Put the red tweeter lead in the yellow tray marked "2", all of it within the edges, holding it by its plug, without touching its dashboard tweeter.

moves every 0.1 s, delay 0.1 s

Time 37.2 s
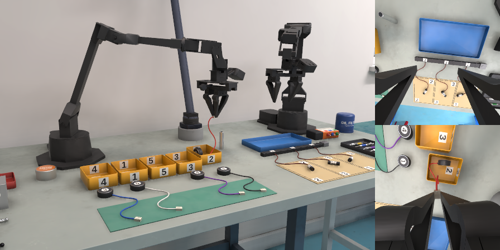C514 R521563532500600500430500572009 L583555557499600499590501544066

R484505523499438495500
R482504514499438495500
R480506504499438496500
R479507495499439497500
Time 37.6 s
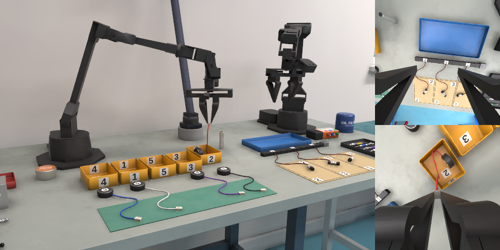C514 R516571540500600500400500506009 L583555557499600499590501544066

R480508490499439497500
R486509485500439497500
R492511481500440497500
R497512479500442498500
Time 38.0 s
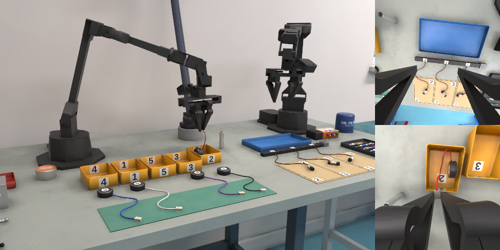C514 R509577539500600500423500437009 L583555557499600499590501544066

R500512480500448499500
R502509484500460499500
R502508489500473500500
R502503494500486499500
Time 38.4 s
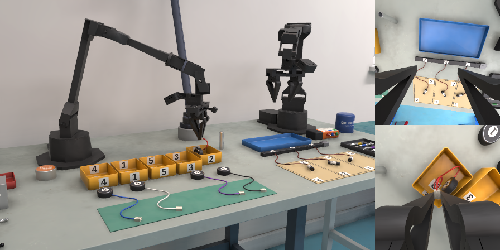C514 R509582533500600500476500403009 L583555557499600499590501544066

R501500497
R501499499500498499500
R501498499
hold
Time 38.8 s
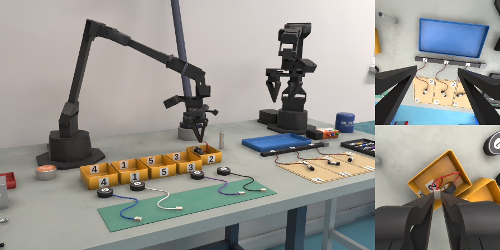C514 R509583531500600500488500401009 L583555557499600499590501544066

hold
R511501502500500498500
R519505505500500497500
R525512506
R523517507
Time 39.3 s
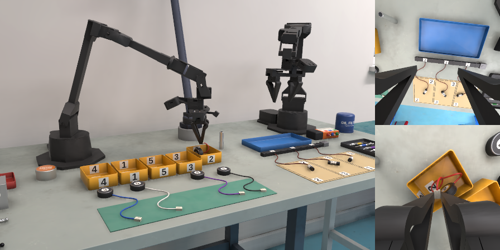C514 R510585531499600500488500401009 L583555557499600499590501544066

R515519505500500498500
R507516502500500499500
R504509501
hold
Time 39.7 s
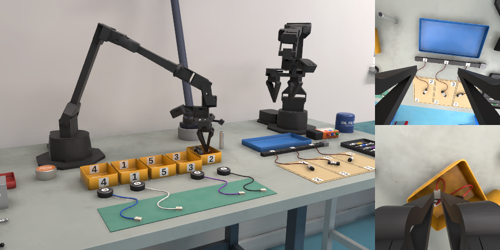C514 R514592533500600500488500401009 L583555557499600499590501544066

hold
hold
R501498500500500499510
R501498500500500499508
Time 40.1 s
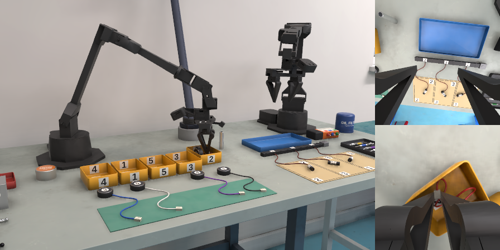C514 R514593533500600500488500401009 L583555557499600499590501544066

hold
hold
R501495500
R503479501500500497500
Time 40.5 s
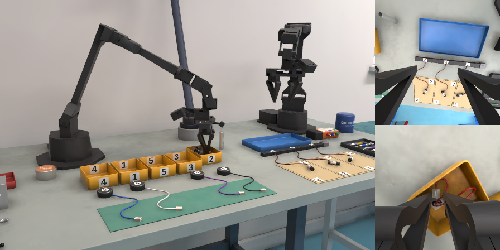C514 R514593533500600500488500401017 L583555557499600499590501544066

R505458501500500496500
R506434501
R508415500500500494540
R506414501500500494540
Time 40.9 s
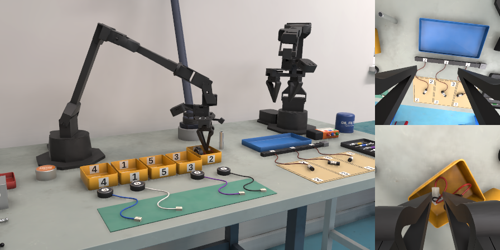C514 R514588533499600500488500401017 L583555557499600499590501544066

R503424501500500495540
R502443501500500496538
R502462501500500496500
hold
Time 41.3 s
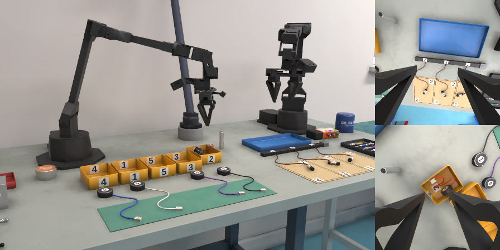C514 R514568533500600500488500401046 L583555557499600499590501544066

R503481501
hold
hold
hold
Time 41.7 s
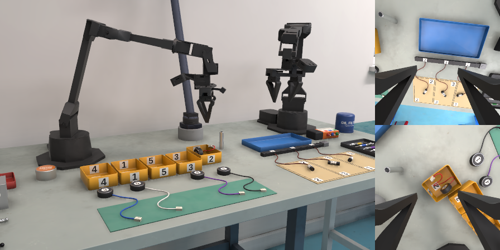C514 R514566533500600500488500401066 L583555557499600499590501544066

hold
hold
R505494503500508496490
R506506505500516498469
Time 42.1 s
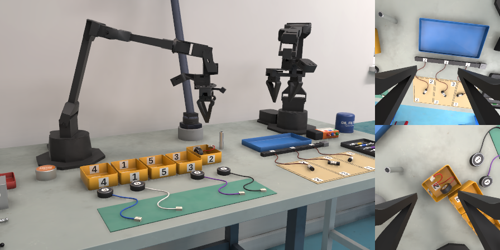C514 R514566533500600500488500401066 L583555557499600499590501544066

R508519507500528498500
R508533508500535500473
R507539507500539500500
R506538506500537500500
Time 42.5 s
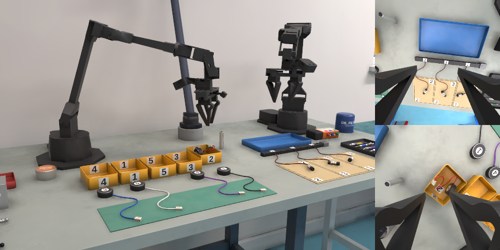C514 R516571534500600500461500408034 L583555557499600499590501544066

R504530504500527499500
R503520503500516499500
R502510502
hold
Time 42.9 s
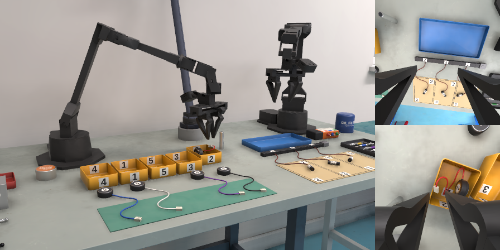C514 R517582535500600500432500427025 L583555557499600499590501544066

hold
hold
R502505501
R503511501500500499496
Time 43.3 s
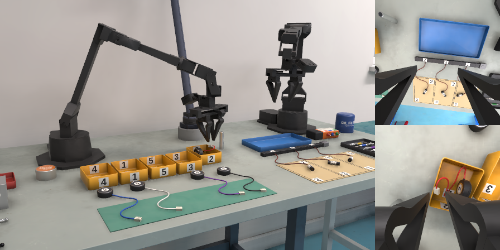C514 R518583535500600500430500428025 L583555557499600499590501544066

R503514501
R503511500
R502506500
hold
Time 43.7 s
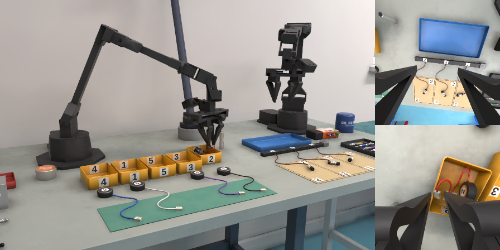C514 R518588536500600500430500428021 L583555557499600499590501544066

hold
R501498500500500499479
hold
hold
